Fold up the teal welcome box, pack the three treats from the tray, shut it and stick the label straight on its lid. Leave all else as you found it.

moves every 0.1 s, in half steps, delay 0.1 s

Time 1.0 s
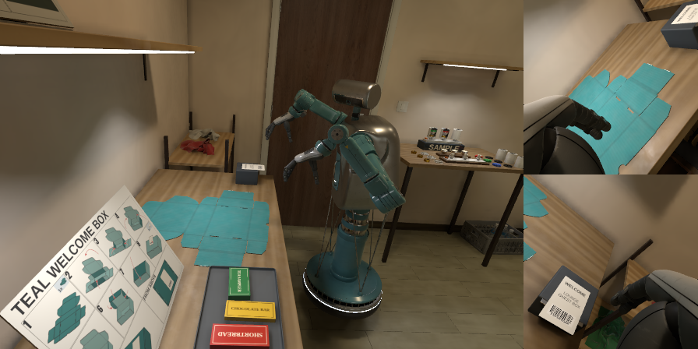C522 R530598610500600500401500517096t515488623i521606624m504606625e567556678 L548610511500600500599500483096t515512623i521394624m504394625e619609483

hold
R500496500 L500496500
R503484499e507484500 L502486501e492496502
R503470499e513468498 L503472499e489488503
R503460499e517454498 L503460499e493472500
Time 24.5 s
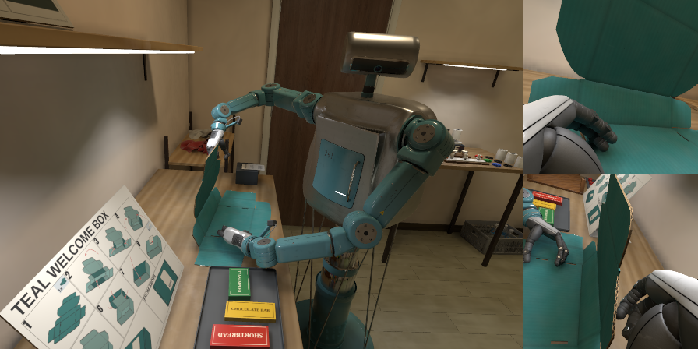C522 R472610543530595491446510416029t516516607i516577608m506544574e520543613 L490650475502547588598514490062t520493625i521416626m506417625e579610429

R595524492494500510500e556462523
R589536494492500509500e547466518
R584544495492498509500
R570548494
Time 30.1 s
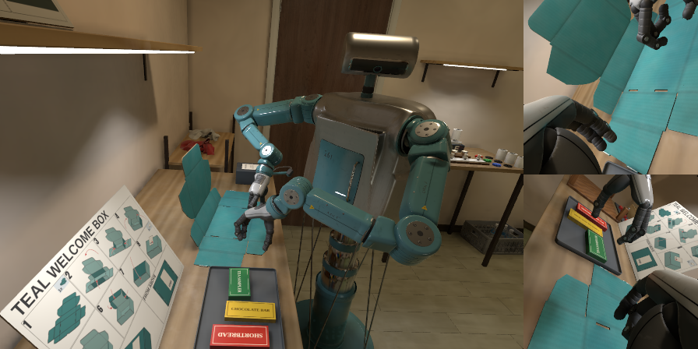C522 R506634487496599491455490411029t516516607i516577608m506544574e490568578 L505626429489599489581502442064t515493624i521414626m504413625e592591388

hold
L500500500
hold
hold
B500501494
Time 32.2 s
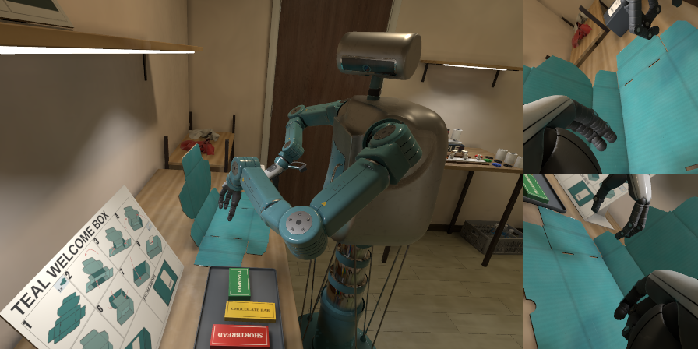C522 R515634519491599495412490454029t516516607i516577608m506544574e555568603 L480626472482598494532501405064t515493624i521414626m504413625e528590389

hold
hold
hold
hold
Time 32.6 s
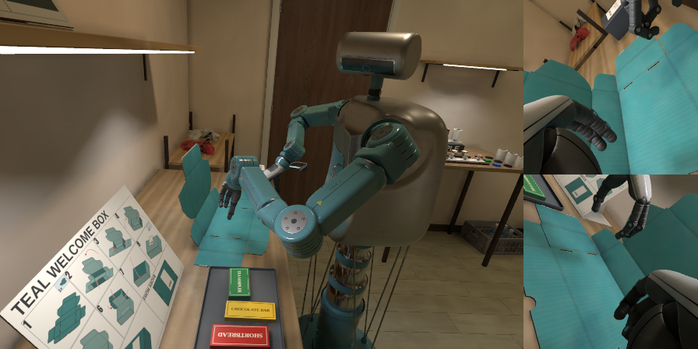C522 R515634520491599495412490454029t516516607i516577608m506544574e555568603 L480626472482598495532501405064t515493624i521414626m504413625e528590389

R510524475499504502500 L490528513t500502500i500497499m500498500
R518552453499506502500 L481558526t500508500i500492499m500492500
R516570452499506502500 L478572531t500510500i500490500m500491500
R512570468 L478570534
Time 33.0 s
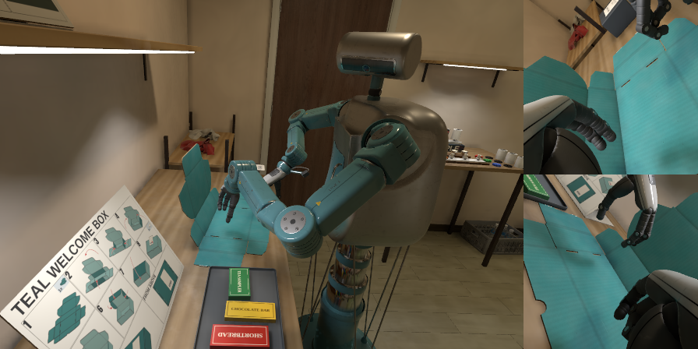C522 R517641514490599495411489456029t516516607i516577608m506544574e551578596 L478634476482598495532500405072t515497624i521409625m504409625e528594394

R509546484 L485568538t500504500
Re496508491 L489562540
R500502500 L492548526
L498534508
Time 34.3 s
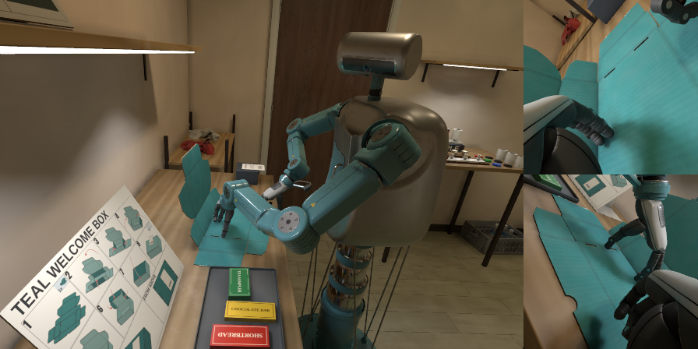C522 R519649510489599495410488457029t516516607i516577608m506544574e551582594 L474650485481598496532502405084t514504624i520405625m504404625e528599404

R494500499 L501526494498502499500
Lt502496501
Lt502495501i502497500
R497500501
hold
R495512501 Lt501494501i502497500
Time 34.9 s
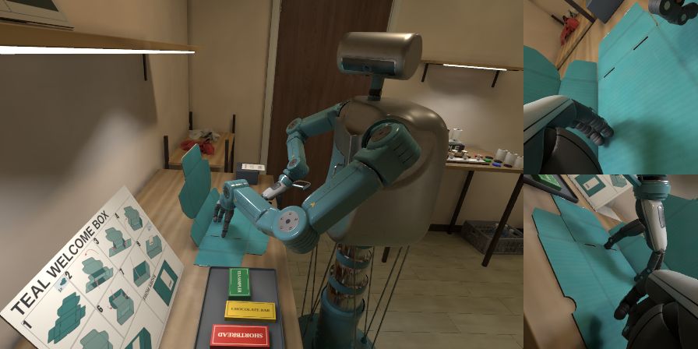C522 R518649510489599495410488457029t516516607i516577608m506544574e551582594 L474650484481598495531502405084t515504624i521405625m504404625e528599404

R492534502
R490538501
R486522501 Li502496500
R485506503 Lt501493501
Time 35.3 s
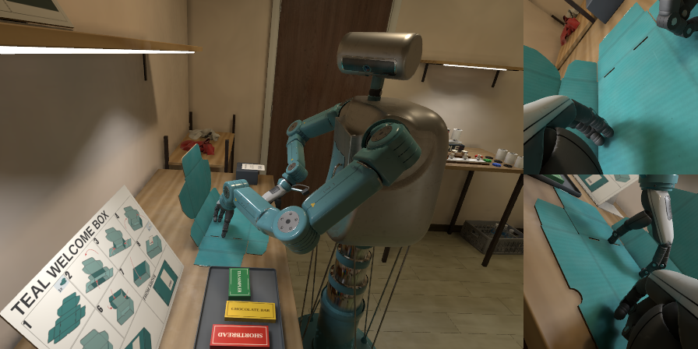C522 R517654510489599495410488457029t515516607i516577608m506544574e551584592 L474650484481598495531502405084t515503624i521405625m504404625e528599404

R481506505t501500500 Li503496500
R484506504
Lt502493501
R489498503500500504500 Li502499500
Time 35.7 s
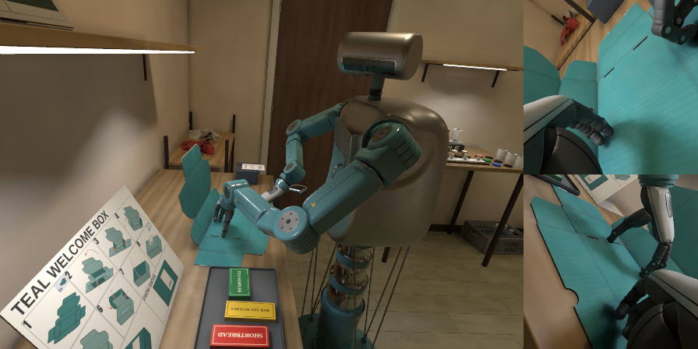C522 R515654511490599495410489457030t517515607i516577608m506544574e551584592 L475650484481598495531501405085t515503624i521402626m504404625e528599404

R487482502499500506500t498502499e499490506
R486464501496500507500e499484509 Li502500500
R483456502495500509500e502480513
R483460502496500507500e502482513 Li502501500
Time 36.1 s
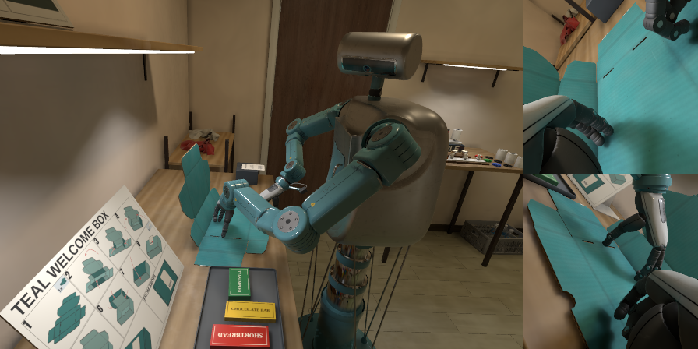C522 R513649511486599493411484457029t516517607i516577608m506544574e551581594 L474650484481598495531501405085t515503624i521402625m504404625e528598404

R480462502496500507500e499484509 Li502502500
R475466504497500505500t500499500e496482507 Lt502492501i501502500
R470470504 Li501503500
R464474502499496502500
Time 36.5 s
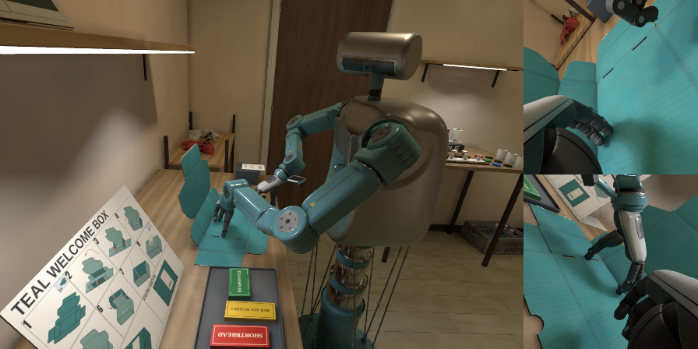C522 R509641511481598491412479458028t516517606i516577608m506544574e550577596 L474650484481598495531501405085t515503624i522402625m504404625e528599404

R461478500500490500500 Li501504500
R459486499500482500500 Li501504501
R457494498500478500500 Lt502491501i501505501
R459506499503478495500
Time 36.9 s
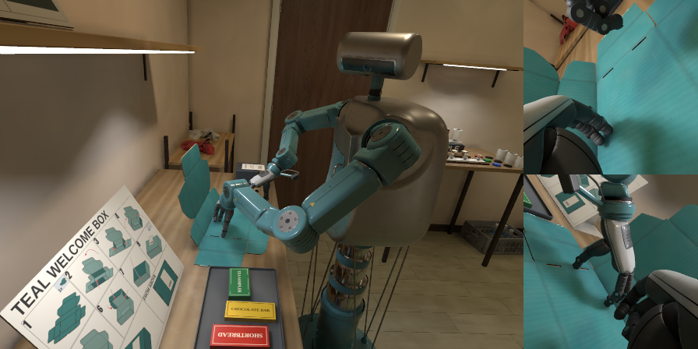C522 R501637511482598489416479450029t516517607i516577608m506544574e547571596 L474650485481598495531501405085t515504624i521402624m504404625e528599404

R460516498510478487500 Lt503490501
R460524498514478483500e442448464 Li501506501
R463528497516478479500e436442451
R462530499514484483500 Li501507502
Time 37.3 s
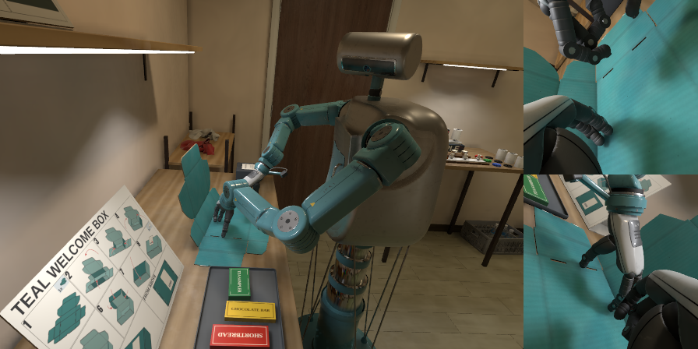C522 R494641511493600495424491435029t516517607i516577608m506544574e536562590 L474650485481598495531501405085t515504624i521402625m504404625e528599404

R461532500509492489500 Lt503489502
R468528503 Li501508502
R483514502
R504496500499502502500 Li501508501
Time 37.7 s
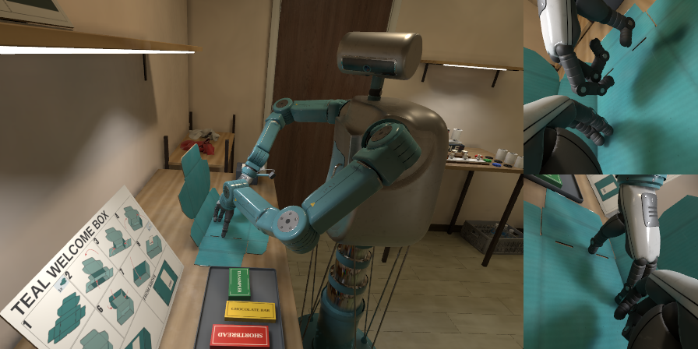C522 R487646511500600500428500431029t516517607i516577608m506544574e531559583 L474650485481598495531501405085t515504624i521402625m504404625e528598404

R529476498497504505500 Lt503488501i501508501
R539468500492508509500 Li501509501
R538476501487514515500
R533486503484520516500 Lt503487501
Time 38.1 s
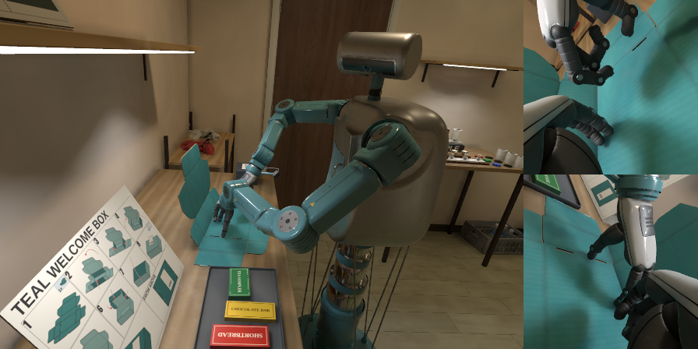C522 R493641511494600496425493434029t516517607i516577608m506544574e539564591 L474650485481598495531502405085t515504624i521402625m504404625e528598404

R533492503486524517500 Lt503487502
R527474509490516513500 Lt503486502i501510502
R518440517497502505500
R518434533504486498500e520430537
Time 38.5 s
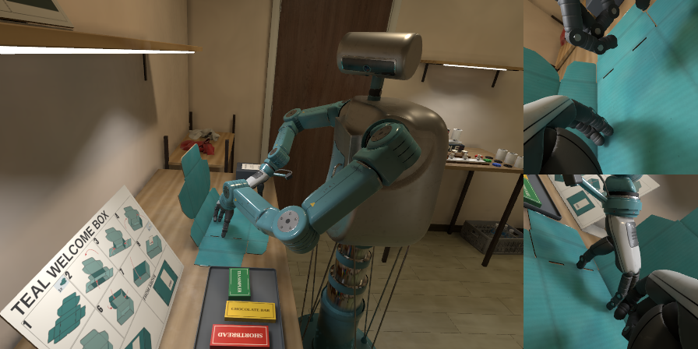C522 R500636512483598489419480445029t516517607i516577608m506544574e548568598 L474650485481598495531502405085t515504624i521403625m504404625e528598404

R526464554509472492500 Lt503486501i501511501
R534490570510464490500
R535502576510462490500 Lt503485501
R534504573510464490500e537438524 Li500512501
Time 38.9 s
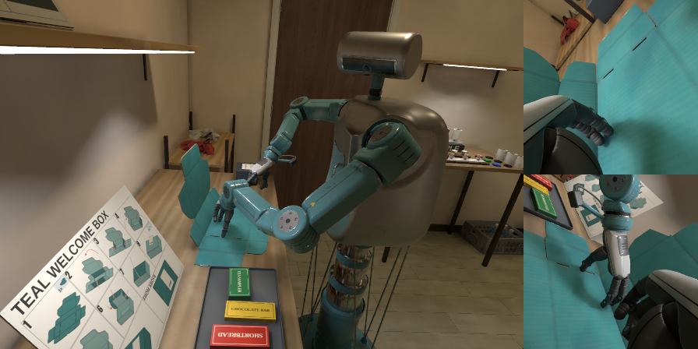C522 R506629524489599492431487429029t516517607i516577608m506544574e556553607 L474650485481598496531502405085t515504624i521403625m504404625e528598404

R532504569510466490500e528434516
R529506565510466490500e510430503 Lt503484502
R525512565510468494500e516456505
R521518563509470496500e535498515 Lt504484502
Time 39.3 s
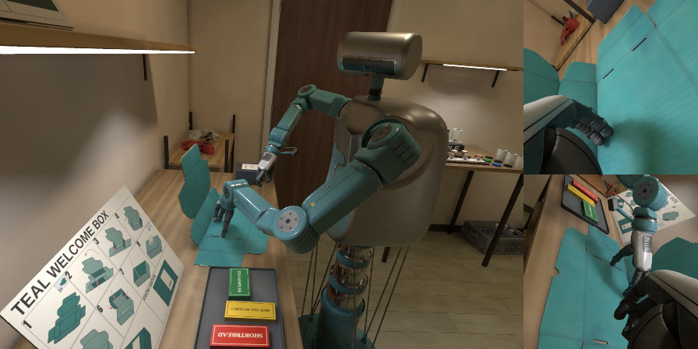C522 R514629539496600498450496413029t516517607i516577608m506544574e562541609 L474650485481598496531502405084t515503624i521404625m504404625e528598404

R521540560507472500500e545540519
R518566557506470506500e539560516
R510590543503478506500e511556504
R502602520502490504500e486560492
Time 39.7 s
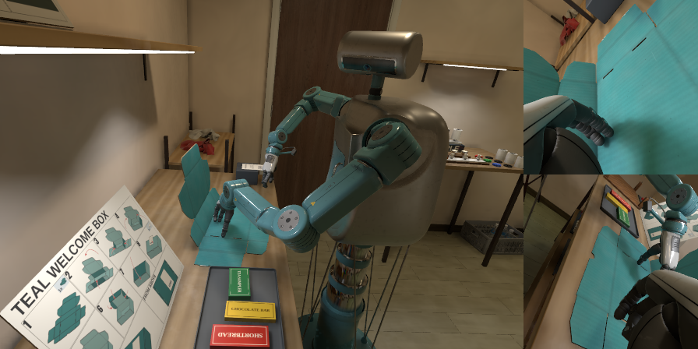C522 R519640551495600501469500405029t516517607i516577608m506544574e569551612 L474650485481598495531502405083t515503624i521405625m504404625e528598404

R497572505e484544491 Li501510502
R499532502
hold
Lt504485501i501509501
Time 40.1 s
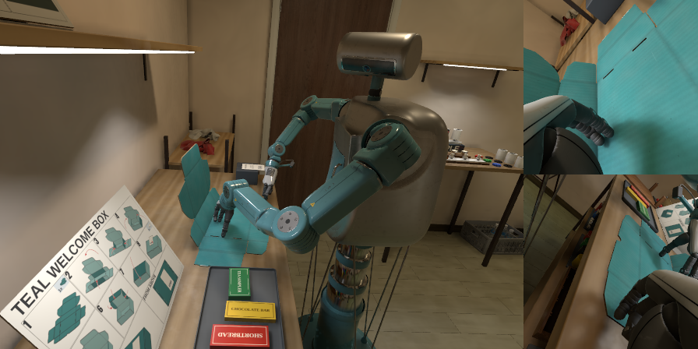C522 R519652552494600502471500404029t516517607i516577608m506544574e567557611 L474650485481598496531502405083t515502625i521405626m504404625e528599404

hold
R497498485500508500500 L501528494
R497496466497520501500e492498498 L501532494
R496494454496526500500e497508498 L501534494
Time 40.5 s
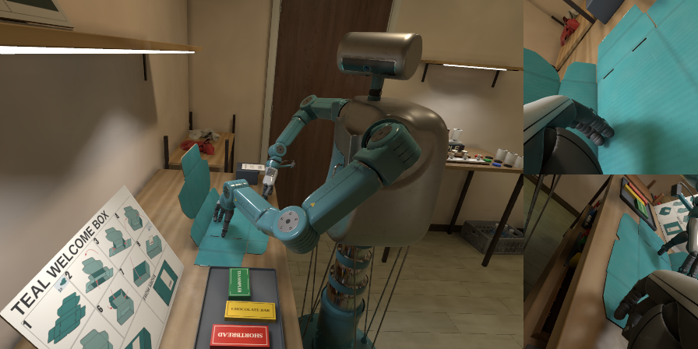C522 R519651549493600502465500406029t516517607i516577608m506544574e565557610 L474650485481598496531502405083t515503624i521405626m504404625e528599404

R498494451494526499500e505526499 Li501508501
R497494450493528500500e517542498
R495494449495532501500e523554497
R495492444495536501500 Li501507500
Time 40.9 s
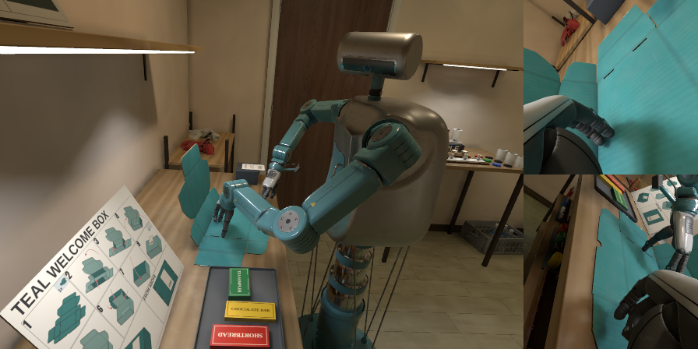C522 R519650538493600499447496416029t516517607i516577608m506544574e568565610 L474650485481598496531502405083t515503624i521406626m504404625e528598404

R495492437495538501500
R492490433494540503500
R492490433492540502500 Li501506501
R493490432492540502500
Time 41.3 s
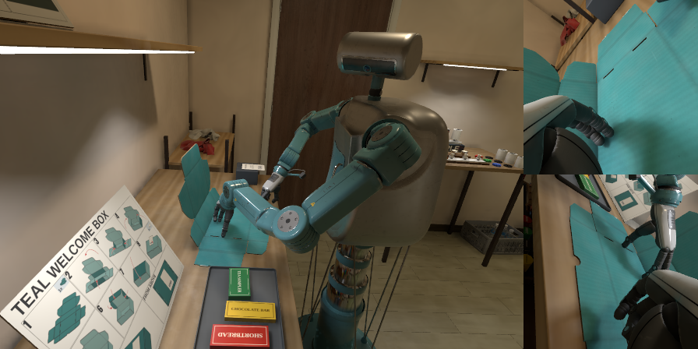C522 R519648524492600497425492434029t516517607i516577608m506544574e568578605 L474650485481598495531502405083t515503624i521405625m504404625e528598404

R494496434494538503500
R496518442495534501500
R494538458495526501500
R491544479497514501500e496536470 Li501506502
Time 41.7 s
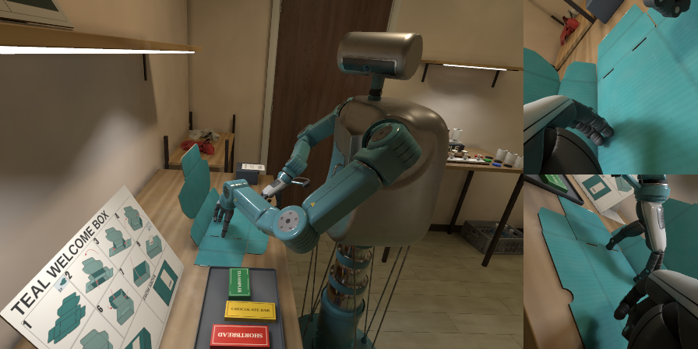C522 R518651512489599495411488455029t516517607i516577608m506544574e565593595 L474650485481598495531502405083t515503624i521405625m504404625e528598404

R488536493 Lt504484502
R484520500
R483508502 Li501505501
R479508504
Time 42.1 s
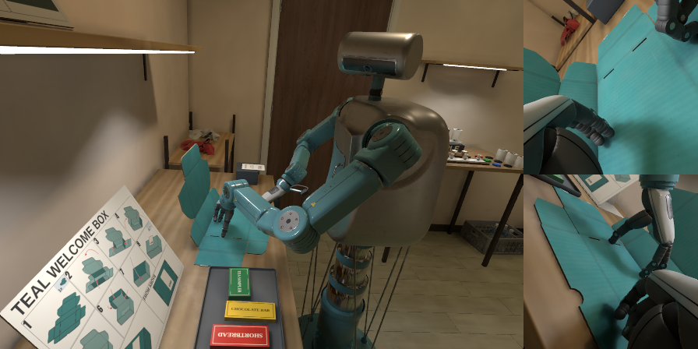C522 R516654511489599495411488457029t516517607i516577608m506544574e564594593 L474650484481598496531502405083t515502625i521405626m504404625e528598404

R481508505 Lt502492501i501501500m500501500
R485508505 Lt501493501i500502500m500502500
R488506505 Lt501490501i500504500m500504500
R488496505500500504500 Lt501490501
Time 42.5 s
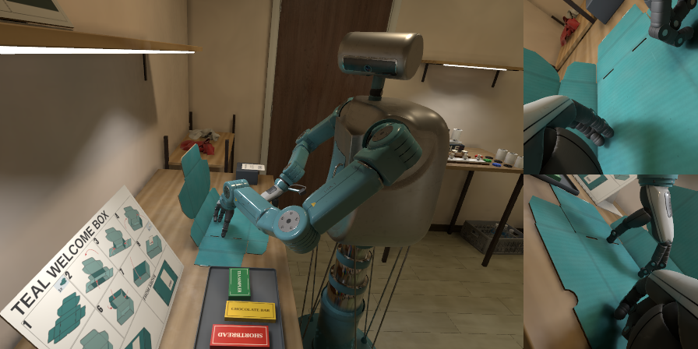C522 R515654511490599495410488457030t517515607i516577608m506544574e563594593 L475650485481598496531502405082t514503625i520405626m504406625e528599404

R488484505t498502500 Lt501491501i501503501
R489476503497498505500 Lt501493501i501502501
R487472502497498505500t498502499 Lt501494500i501501500m500499500
R485472503497500505500t498503498 Lt501495501i501500500m500497500
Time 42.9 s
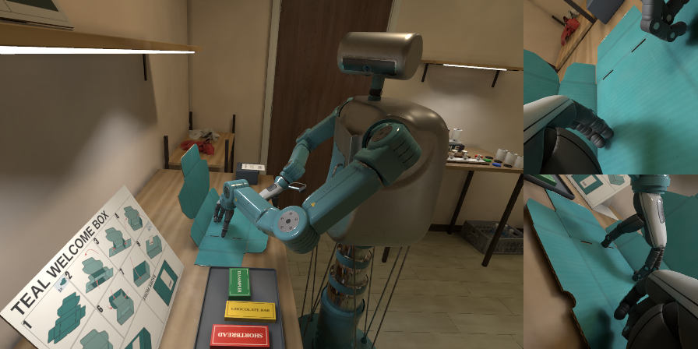C522 R514650511486599493411485457031t517515608i516577608m506544574e564593594 L474650485481598496531502405081t514503624i519405626m504408625e528599404

R486474501497500505500 Lt501496501
R488484500t497503498 Lt501496501i502500500
Rt497503498 Lt501497500
hold
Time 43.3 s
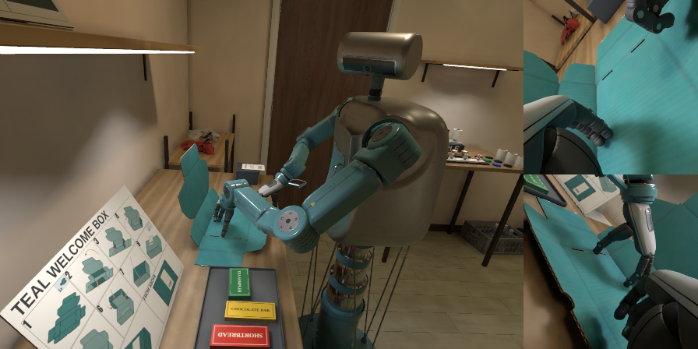C522 R513647511484598492411482458030t516515608i516577608m506544574e564592595 L474650485481598495531502405083t514503624i519405625m504405625e528599404

Rt498504497 Lm500499500
R489492503502498501500 Lt501497501
R481480505500496504500
R471468506499496506500
R463464504t499502498
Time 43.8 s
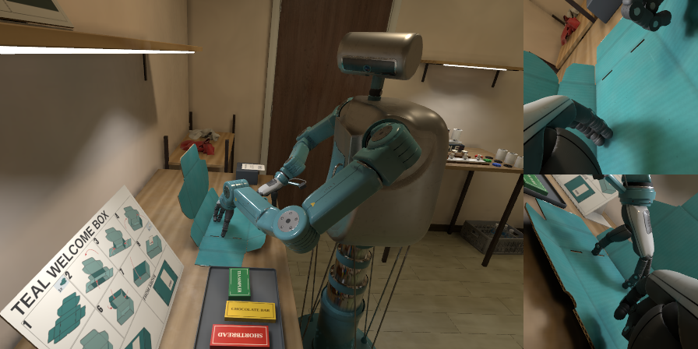C522 R511645512482598491412481457028t515518607i516577608m506544574e564590596 L474650485481598495532502405083t514503624i519405625m504405625e528599404

R458468501499496502500 Lt501498500i502500500
R455474502500492500500t499501498
R451480502500486500500e470468504
R447490500500480500500t499500499e467466504
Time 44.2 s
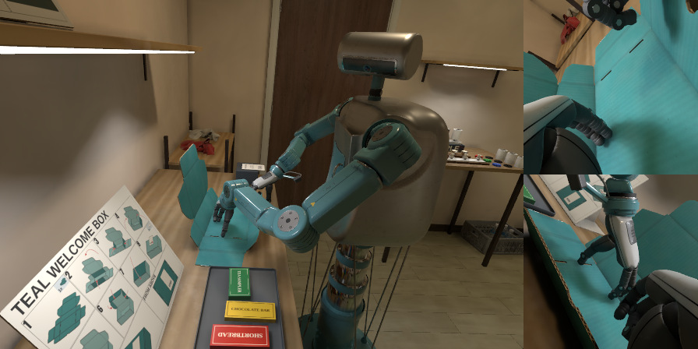C522 R504638512482598490414480453027t516518606i516577608m506544574e559586596 L474650485481598495532501405084t514503624i518405625m504405625e528599404

R448500498501476498500 Lt501498501
R451510497508474491500t499499499
R453520498513474485500t499499499
R455526497516476479500t499498500
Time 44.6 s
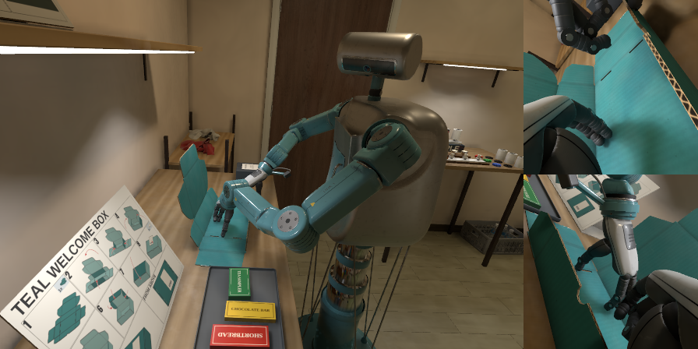C522 R495639512488599491422485439027t516519606i516577608m506544574e549579594 L474650485481598495532501405083t514503624i518405625m504405625e528599404

R457528498515480481500
R458532501511488488500t499498500
R461534503
R475522504
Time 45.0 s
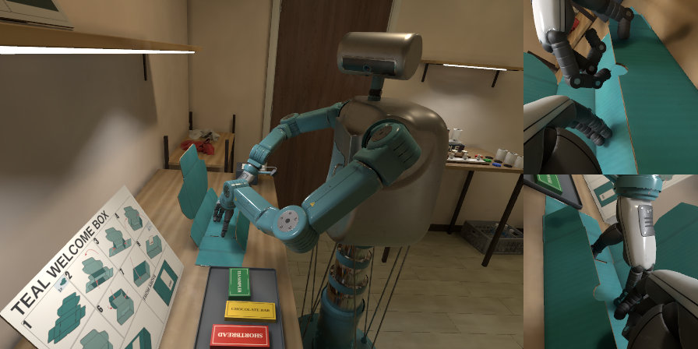C522 R488645511499600500429499430028t516517606i516577608m506544574e540576588 L474650485481598495532501405083t514503624i518405625m504405625e528599405

R494506503t498499499
R517490503498502503500
R533476503492504509500t497499499
R536474505486512513500
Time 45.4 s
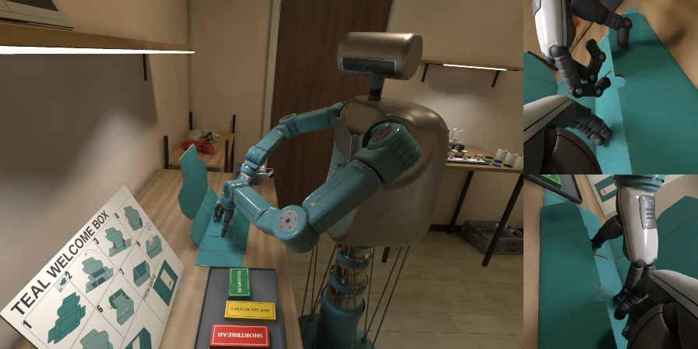C522 R489644511498600499428498431029t515517607i516577608m506544574e543576591 L474650485481598495532501405084t514503624i519405625m504405625e528599404

R534482506484518516500
R532490505486522517500
R529484505489520515500t500499499
R522450515494506506500e525480528
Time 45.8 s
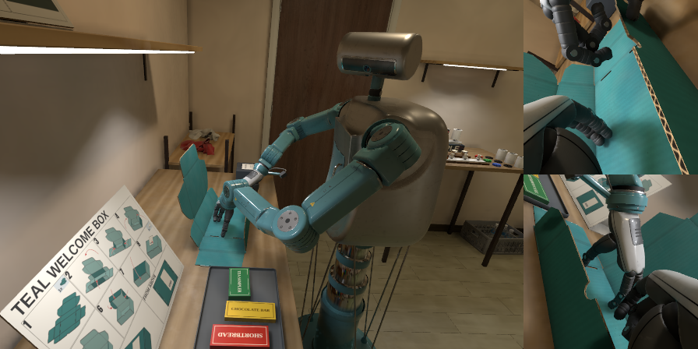C522 R497640512485598490421482442029t515516607i516577608m506544574e555582596 L474650485481598495532501405084t514503624i519405625m504405625e528599404

R516430528501490498500e510438538
R520452549508476493500
R529484565511466493500t501500500
R532500576510462490500
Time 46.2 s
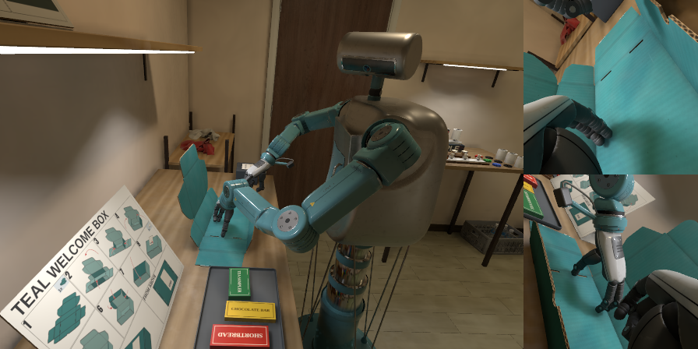C522 R502629520487599491426484434029t515516607i516577608m506544574e559569605 L474650485481598495532501405084t514503624i519405625m504405625e528598405

R532502576510462490500
R531504575510464490500
R532506574510464490500
R531512575511462493500
